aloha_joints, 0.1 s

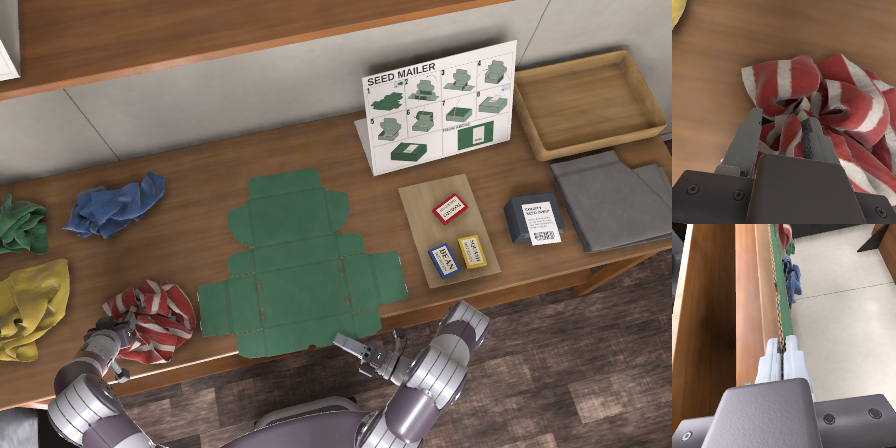R joints 50 66 45 99 -98 -85 -120, 319 -154 0, 65 76 0, 0 1 100, 6. L joints 31 16 49 90 -77 -18 48, 483 368 49, 56 -1 -83, -2 -100 0, 44. Torso joints 634. Base. Camera 95 -93 1390, 36 -9 -93, -24 -97 0
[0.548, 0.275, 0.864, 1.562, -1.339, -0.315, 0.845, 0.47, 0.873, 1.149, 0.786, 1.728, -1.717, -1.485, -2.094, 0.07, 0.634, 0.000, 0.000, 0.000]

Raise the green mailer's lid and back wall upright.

[0.545, 0.161, 0.793, 1.714, -1.386, -0.316, 0.899, 0.65, 0.873, 1.147, 0.786, 1.729, -1.714, -1.480, -2.092, 0.00, 0.634, 0.000, 0.000, 0.000]
